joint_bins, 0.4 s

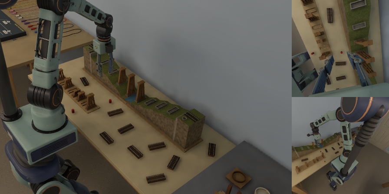R joints -32 15 -11 112 3 53 -71, 428 163 189, 2 0 -100, 100 1 2, 54. Torso joints 337. Base. Camera -370 -1013 1112, 54 58 -61, 76 -65 6

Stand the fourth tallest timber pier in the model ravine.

119 104 134 185 122 95 145 100 128 128 128 128
